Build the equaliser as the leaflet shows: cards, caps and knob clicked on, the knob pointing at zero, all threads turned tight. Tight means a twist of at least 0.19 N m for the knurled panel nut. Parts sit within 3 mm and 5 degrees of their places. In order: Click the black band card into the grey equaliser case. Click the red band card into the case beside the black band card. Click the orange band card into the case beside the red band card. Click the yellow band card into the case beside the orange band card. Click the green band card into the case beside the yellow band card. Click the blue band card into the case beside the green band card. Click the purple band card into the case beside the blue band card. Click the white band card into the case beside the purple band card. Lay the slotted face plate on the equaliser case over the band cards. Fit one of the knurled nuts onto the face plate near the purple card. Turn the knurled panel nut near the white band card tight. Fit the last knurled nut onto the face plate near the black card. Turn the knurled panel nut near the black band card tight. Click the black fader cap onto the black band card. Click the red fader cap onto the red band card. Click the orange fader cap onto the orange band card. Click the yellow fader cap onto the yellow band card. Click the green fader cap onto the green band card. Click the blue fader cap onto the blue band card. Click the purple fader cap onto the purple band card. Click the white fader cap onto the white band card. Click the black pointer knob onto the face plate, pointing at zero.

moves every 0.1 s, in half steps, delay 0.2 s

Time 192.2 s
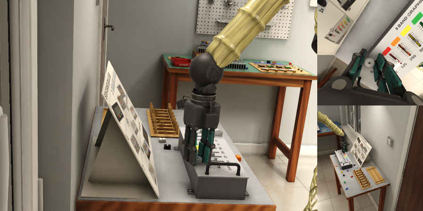C515 R533610520500600500585500553031e608465552

R500500500500392500500
R500500500500394500500
R502498499500394500500
R502498499500396500500
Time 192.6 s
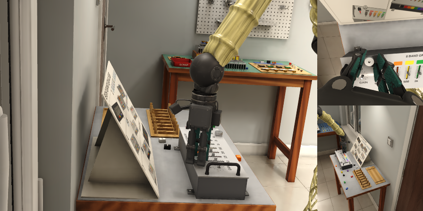C515 R533610520500600500519500598031e597460563

R502498499500396500500
R500498500500394500500
R500500500500394500500
R502500499498394501500
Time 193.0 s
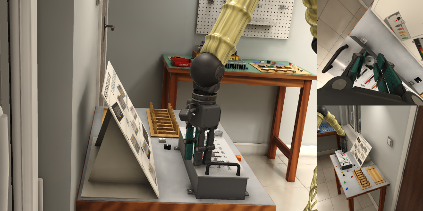C515 R533610520500600500442499581031e586459575

R502500499498394501500
R500498500500394500500
R500498500500394500500
R502500499500396500500
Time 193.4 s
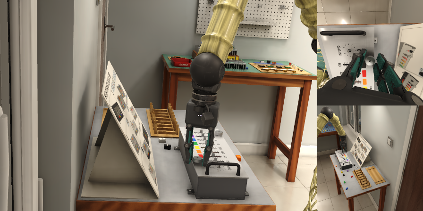C515 R533610520500600500401500513031e574461587

R502500499500396500500
R502498499501394502500
R500500500499408503500
R502500499498428501500
